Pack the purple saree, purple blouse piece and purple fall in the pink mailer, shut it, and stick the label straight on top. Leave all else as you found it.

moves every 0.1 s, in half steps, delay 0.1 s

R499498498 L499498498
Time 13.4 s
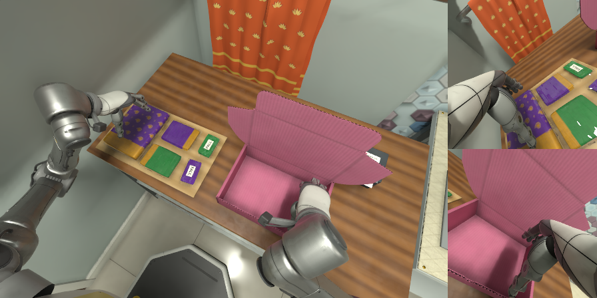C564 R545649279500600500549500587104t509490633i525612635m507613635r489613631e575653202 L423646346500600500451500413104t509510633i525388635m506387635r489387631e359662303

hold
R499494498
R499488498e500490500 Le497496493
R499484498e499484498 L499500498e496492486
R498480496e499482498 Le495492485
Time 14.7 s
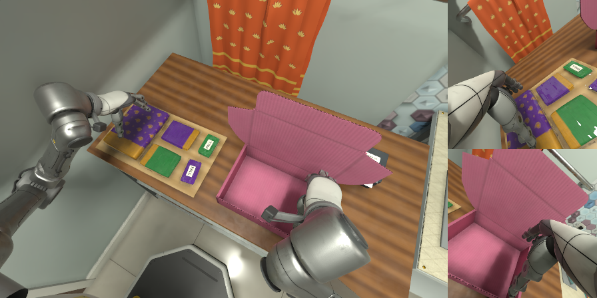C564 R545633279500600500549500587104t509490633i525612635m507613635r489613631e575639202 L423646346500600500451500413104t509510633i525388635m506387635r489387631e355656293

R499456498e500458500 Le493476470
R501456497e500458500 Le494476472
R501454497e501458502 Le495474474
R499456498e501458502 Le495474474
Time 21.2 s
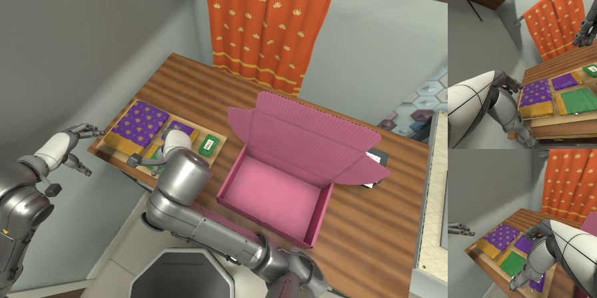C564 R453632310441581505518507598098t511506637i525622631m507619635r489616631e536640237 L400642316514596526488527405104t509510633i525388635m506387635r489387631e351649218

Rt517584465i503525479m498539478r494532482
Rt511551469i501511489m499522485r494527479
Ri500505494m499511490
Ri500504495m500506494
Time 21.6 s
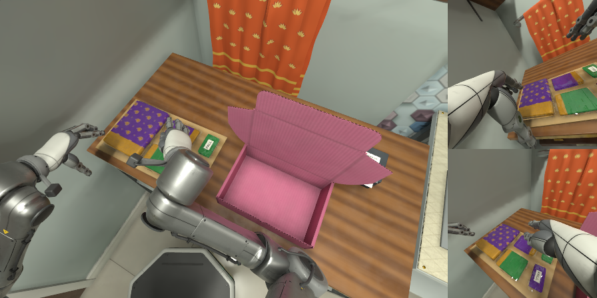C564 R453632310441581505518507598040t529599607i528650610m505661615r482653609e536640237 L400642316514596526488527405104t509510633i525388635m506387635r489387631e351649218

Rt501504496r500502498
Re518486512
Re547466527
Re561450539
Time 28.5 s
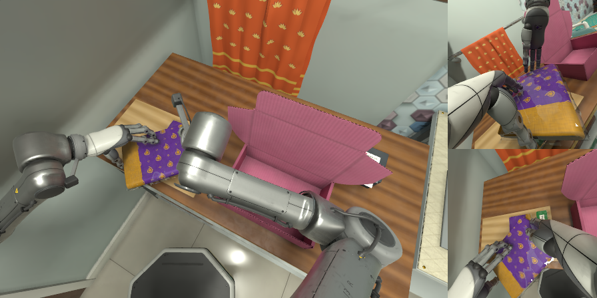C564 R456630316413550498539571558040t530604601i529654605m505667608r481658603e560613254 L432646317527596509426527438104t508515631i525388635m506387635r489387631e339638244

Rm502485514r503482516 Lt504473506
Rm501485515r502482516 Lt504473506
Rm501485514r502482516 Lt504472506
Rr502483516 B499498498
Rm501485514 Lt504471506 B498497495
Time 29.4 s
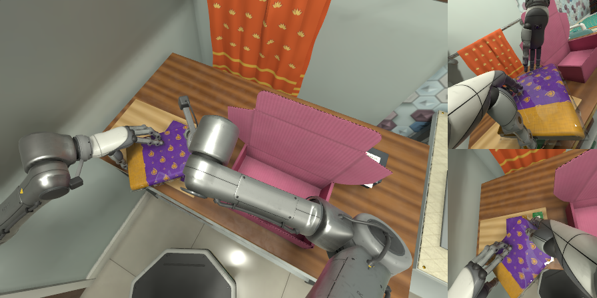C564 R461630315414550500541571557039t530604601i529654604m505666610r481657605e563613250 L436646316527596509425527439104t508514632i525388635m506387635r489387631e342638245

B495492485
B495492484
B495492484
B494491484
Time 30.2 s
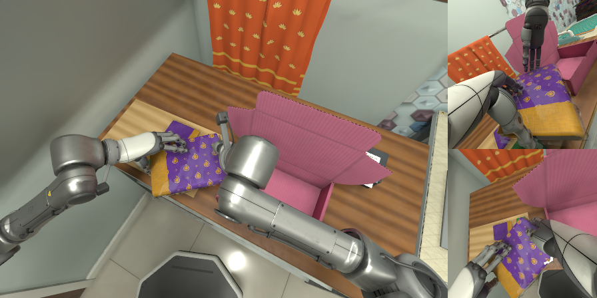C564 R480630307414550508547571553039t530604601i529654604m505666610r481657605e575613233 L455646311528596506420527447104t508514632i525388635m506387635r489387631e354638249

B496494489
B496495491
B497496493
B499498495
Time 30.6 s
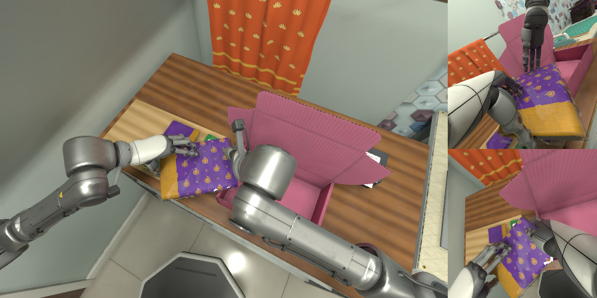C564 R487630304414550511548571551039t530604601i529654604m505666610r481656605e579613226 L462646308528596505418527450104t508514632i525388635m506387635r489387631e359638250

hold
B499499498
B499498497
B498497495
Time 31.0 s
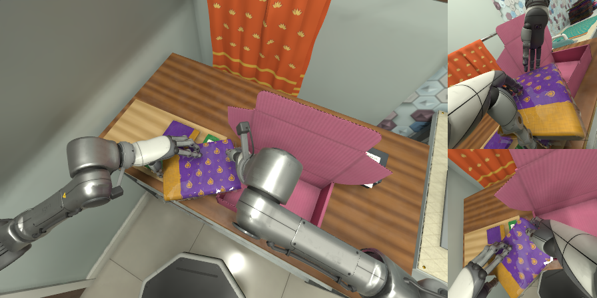C564 R488631303415550512549571551039t530604601i529654604m505666610r481656605e580613224 L464646308528596505417527451104t508514632i525388635m506387635r489387631e360638251

B497496492
Rr503482515 B497495490
B496494488
B495493486
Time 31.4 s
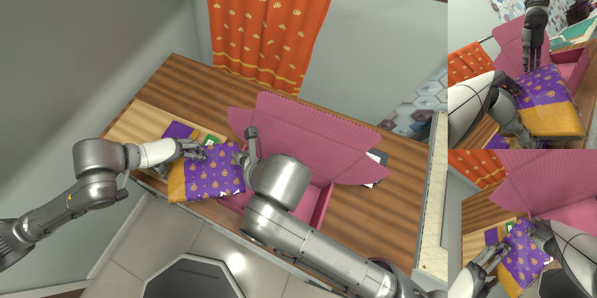C564 R492630300415550514550571550039t530604601i529654604m505666610r481656605e583613220 L468646306528596504416527452104t508514632i525388635m506387635r489387631e363638251

Rr503482516 B495492485
Rm501485515r503481516 B495491484
B494491484
Rr502481517 B494492484
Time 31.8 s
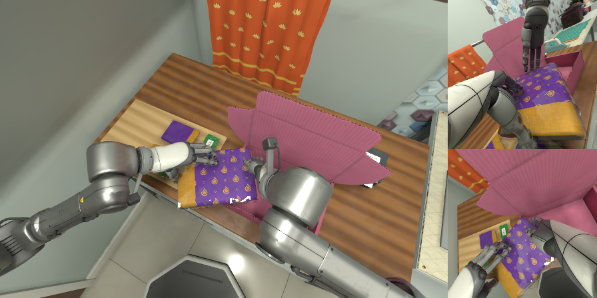C564 R501630296416550518552571548039t530604601i529654604m505666610r481656605e587613211 L477646302528596503414527456104t508514632i525388635m506387635r489387631e370638252

Rm500486514r502482516 B495492484
Rm500487513 B495492485
Rr502481517 B496493487
Rm501487513 B496494488
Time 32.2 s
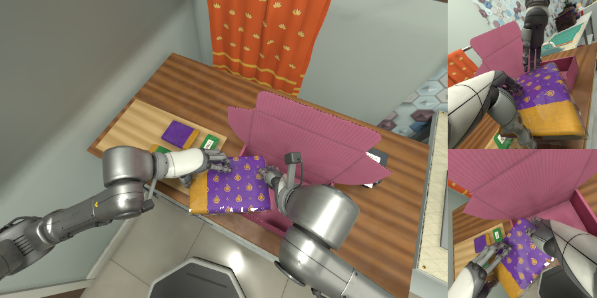C564 R509630290416550522555571545039t530604601i529654604m504666610r481656605e592613201 L486646298528596501412527460104t508514632i525388635m506387635r489387631e376638253

B497495490
Rr503481517 B498497493
Rm501487512 B499498496
hold
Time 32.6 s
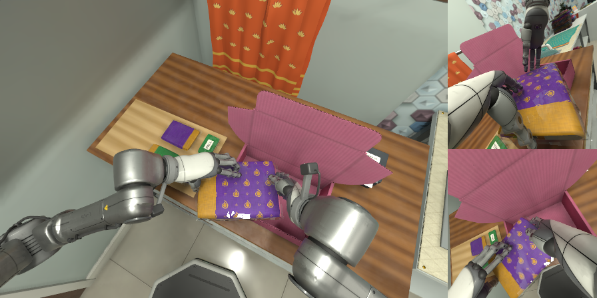C564 R515630286417550525556571543039t530604601i529654604m504666610r481656605e594613195 L492646295528596501411526463104t508514632i525388635m506387635r489387631e380638254

B499499498
Rm501486513 B498498496
B498497494
B497496492
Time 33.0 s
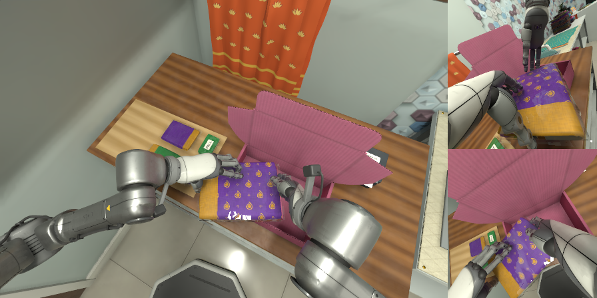C564 R516630285417550525556571543039t530604601i529654604m505666610r481657605e595613194 L493646294528596500411527464104t508514632i525388635m506387635r489387631e382638254

B496494490
B496493488
B496493486
B495492484
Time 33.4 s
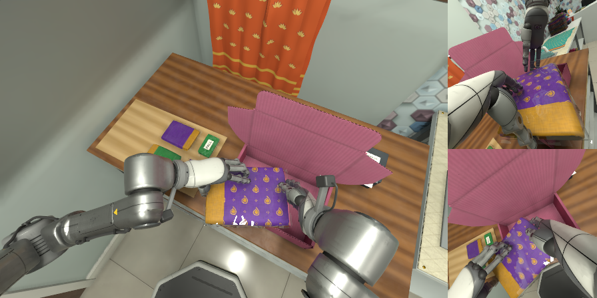C564 R521630281418550528558571541039t530604601i529654604m505666610r481656605e597613187 L498646290528596500410527467104t508514632i525388635m506387635r489387631e386638254

B495492484
B494492484
B494492484
Rm501486514 B495492484
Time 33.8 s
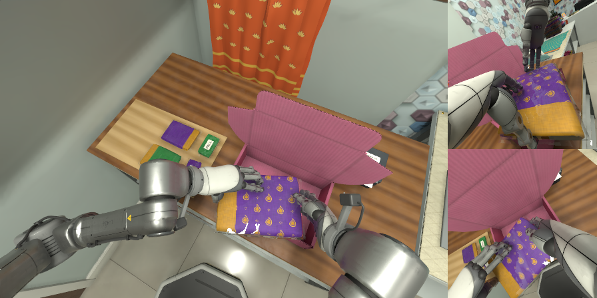C564 R529630275420550532559571538039t530604601i529654604m505666610r481656605e600613177 L507646285528596498408527471104t508514632i525388635m506387635r489387631e392638254

B496492485
B496493487
B496494489
Rm501486513 B497496492
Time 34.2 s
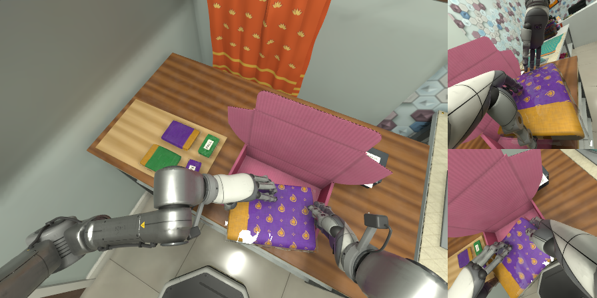C564 R536630268421550535561571535039t530604601i529654604m505666610r481656605e603613168 L515646280528596497407526475104t508514632i525388635m506387635r489387631e399638254

B498497494
B499498496
Rm501486513 B499499498
B498498496
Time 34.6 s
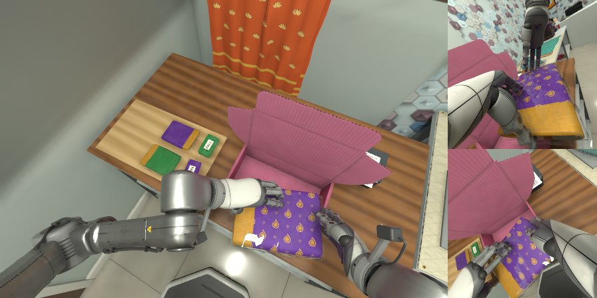C564 R539630265422550537562571534039t530604601i529654604m505666610r481656605e604613163 L518646277528596496406527477104t508514632i525388635m506387635r489387631e402638253

B497496493
B498496493
hold
hold
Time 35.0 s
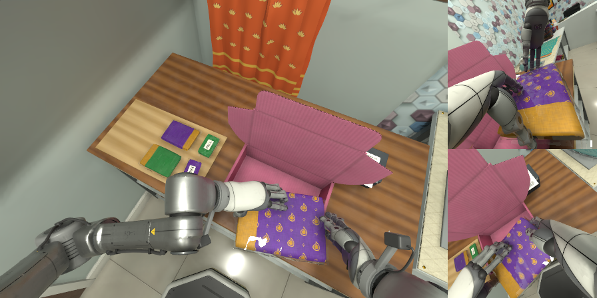C564 R542630262423550538562571533039t530604601i529654604m505666610r481656605e605613160 L520646275528596496406527479104t508514632i525388635m506387635r489387631e404638253

hold
hold
hold
hold
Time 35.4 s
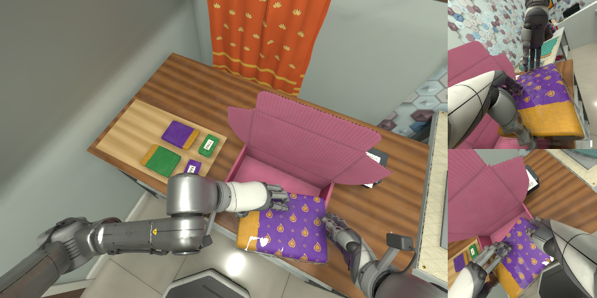C564 R542630263423550538562571533039t530604601i529654604m505666610r481656605e605613159 L520646275528596496406527479104t508514632i525388635m506387635r489387631e404638253

hold
hold
R475506533502510510500 L513504536499512498500
R472512565503524507500 L518510575499526498500
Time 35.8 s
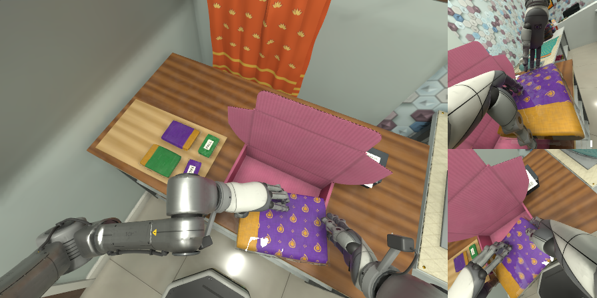C564 R542630262423550538562571533039t530604601i529654604m505666610r481656605e605613159 L521646275528596496406527479104t508514632i525388635m506387635r489387631e404638253

R466516582503530507500r503482517 L518512595499528498500
R466520582503530507500 L517514593498528496500e521438578
R469530573503526507500 L517522578498526496500
R470542561503522507500 L518536560498520496500
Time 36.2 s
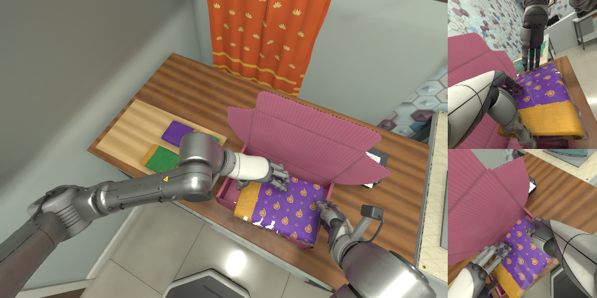C564 R541635278435553554570569518039t530604601i529654604m505665610r481657605e595621173 L523650294526596490403526500104t508513632i525388635m506387635r489387631e404624271

R474558540505514507500r503481517e453536516 L516554532501512497500
R477572521505506507500 L514566507
R479576511504502505500e445548480 L512572493
R480570509504502505500r502481516e440550478 L511568486499498498500
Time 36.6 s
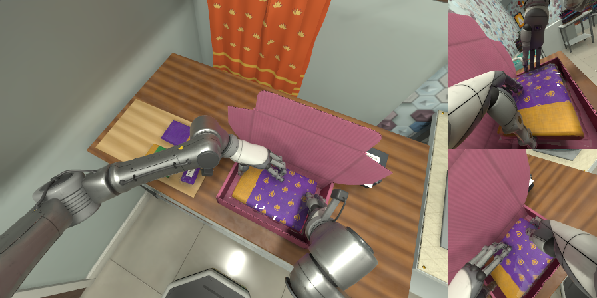C564 R539648287443555561574567507039t530604601i529654604m505665611r481656606e586627178 L524662304525596487404527511104t508513632i525388635m506387635r489387631e409620276

R478556510505502507500m500488512e457534486 L510552487
R478536510505500507500r502483515 L512532488
R480514509 L512514488
R482502508506498508500r503483515 L512502488
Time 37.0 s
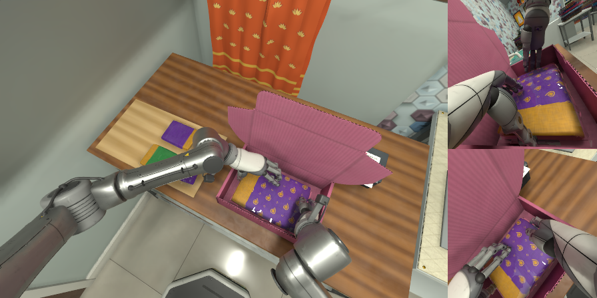C564 R539661287447558562576565505039t530604601i529654604m505665611r481656606e578634175 L523674304525596487404527510104t508513632i525388635m506387635r489387631e411624273

Rm501489511
hold
R484496507 L510498489
R493494503 L503498492
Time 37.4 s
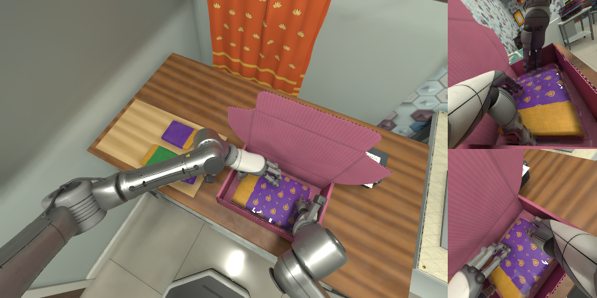C564 R539662287447558562576565504039t530604601i529654604m505665611r481656606e578634175 L523675304525596487404526510104t508513632i525388635m506387635r489387631e412624272

R500494500 L495498498
R502490499505498507500r502484513 L493492499
R500478500503500503500m500491508r502486511 L495478498
R496440502m500492507r502489509 L500440496t503480503
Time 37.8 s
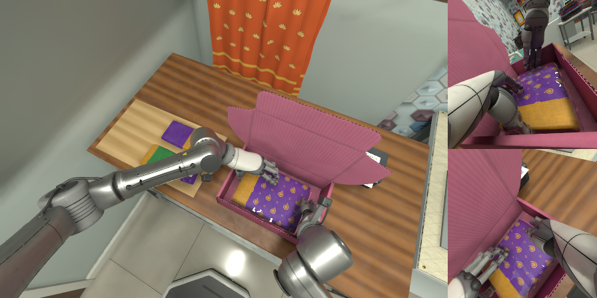C564 R540661286447557562576565505036t530604601i529654604m505660617r481651611e579634174 L521674305525596487404527510100t510504635i525388635m506387635r489387631e410624273

R495404502504498505500m500494505r502492507e520476531 L500404496499496498500t503483502
R499390498505494502500m500496504r502494506e533466531 L487400499498488501500t502485502
R508394492507488497500m500497503r502494505e538462523 L469420503498478505500t502488502
R521422484512478488500m500499501r501495505 L454454509499468507500t501493501
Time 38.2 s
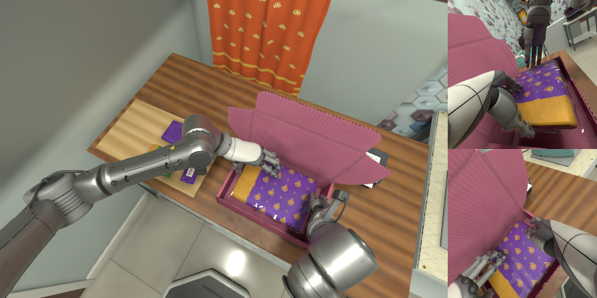C564 R541642286446557562576564507035t530604601i529654604m505657620r482648614e583630178 L518657306525596488403526504092t511496636i525388635m506387635r489387631e405619276

R533454475514472481500m500505495r501497503 L443484514499464507500t500501500
R540476472515472480500m500507492r498509492 L439500516498464510500t498515497
R542488471515472480500m500508492r498512488 L439502516498464510500t497518496
R542492471515472478500m500506494r498511489 L439504516498462510500
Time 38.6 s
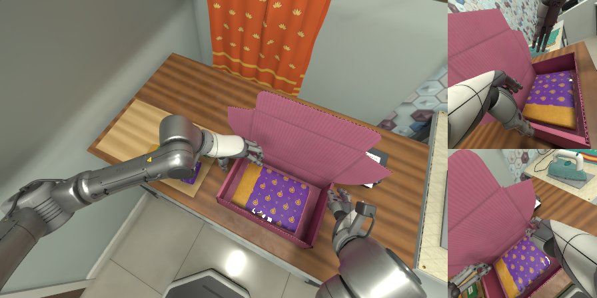C564 R548633281443559557581551529037t530604601i529654604m505661615r482649613e593623173 L506653310521597493404519478095t510499636i525388635m506387635r489387631e394620271

R541492469515472478500e546464441 L439504516500462511500t499507498
R539494470515472478500e544460441 L442504517500464511500
R539494470515472478500e538462442 L440504518498464510500
R539494470515474478500e533462442 L438506518498462510500t500501500
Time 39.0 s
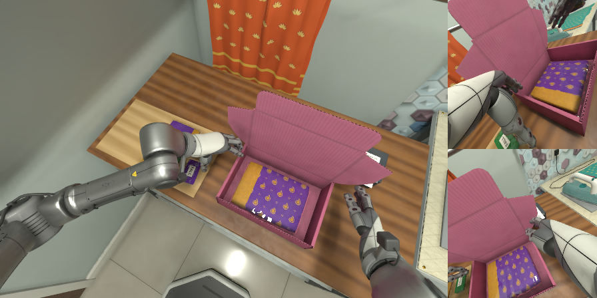C564 R557632274441563551580533551039t530605601i529654604m505666610r481657605e603615160 L493654314516599497413512451104t509509633i525388635m506387635r489387631e387624264

R539494470515474478500 L438508523500462511500
R539494470515472478500 L435514535500464511500
R539494470515472478500 L430520550499464512500
R537494471515474478500 L431526567500468509500
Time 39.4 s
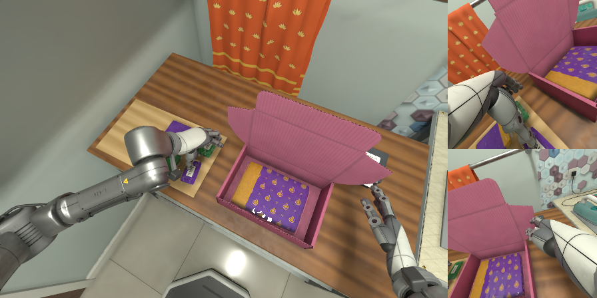C564 R566631267443568545570513570039t530605601i529654604m505666610r481657605e610606147 L479657321509600500430506429104t509510633i525388635m506387635r489387631e383627258

R537494471515474478500 L436532578500474509500
R537494471513472479500 L436536583500478509500
R537494471513472479500 L436536583501478506500
R537494471515474478500 L437534585501478506500
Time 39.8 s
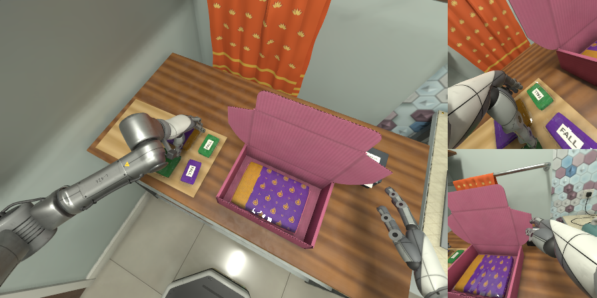C564 R574630261446574540555494584039t530605601i529654604m505666610r481657605e615595136 L464665338503600499445501417104t509510633i525388635m506387635r489387631e383626259

R537494469515474478500 L440530578501480506500
R537494469515472478500 L464518547502486504500
R535494471514474481500 L487506515
R522496481508486488500
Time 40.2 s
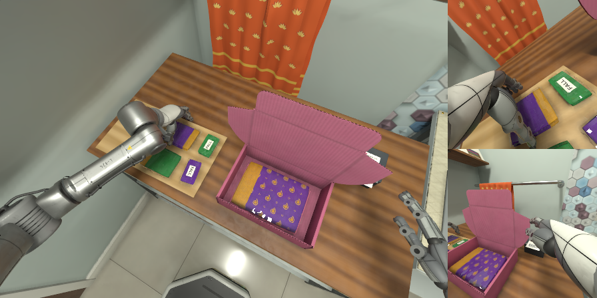C564 R583630255451578538533477591039t530605601i529654604m505666610r481657605e618582128 L455670352501600499455499410104t509510633i525388635m506387635r489387631e385624263

hold
hold
R497498499
hold
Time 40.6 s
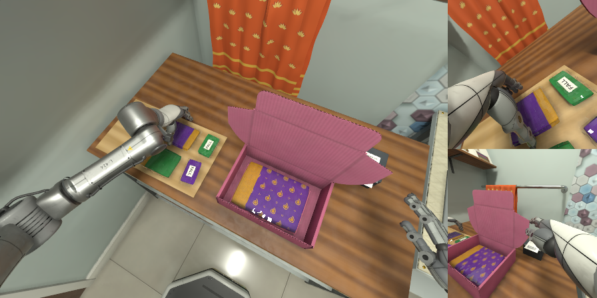C564 R585630253452579538529474592039t530605601i529654604m505666610r481657605e618579126 L455670352500600500456500410104t509510633i525388635m506387635r489387631e386624262

Rt498491510i499495507m500497503
Rt491460529i498483518m500489511r502494507
Rt484423535i496468525m501466521r504482515
Rt482402522i497467522m501463519r506472519
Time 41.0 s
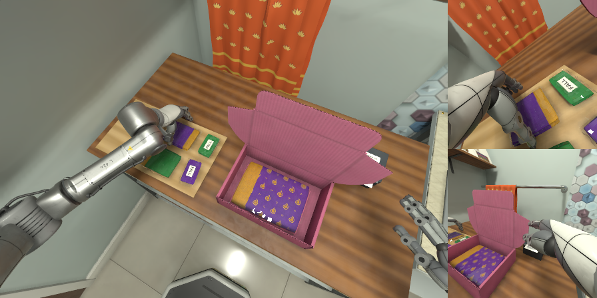C564 R585630253452579538529474592053t525582621i528644617m505658618r482653609e618578126 L455670352500600500455500410104t509510633i525388635m506387635r489387631e386624262

Ri498478512m501463513r505470516
Ri499490504m501479504r504477511
Rt498482496m501488502r502485506
Rm500496500
